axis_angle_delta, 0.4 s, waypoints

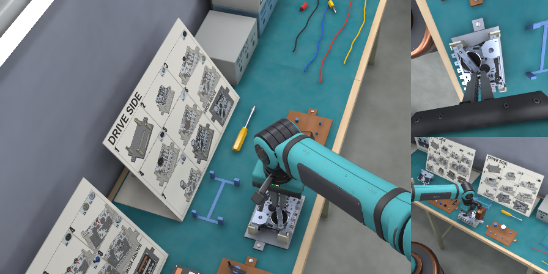R 590 -156 845, 0 0 -100, 95 31 0, 6. Camera 178 419 2014, 45 -42 -79, -77 -63 -10

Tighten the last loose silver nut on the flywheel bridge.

position: -0.4 0.0 0.0; rotation: -0.01 0.02 -1.00 23.0; gripper: 0.6
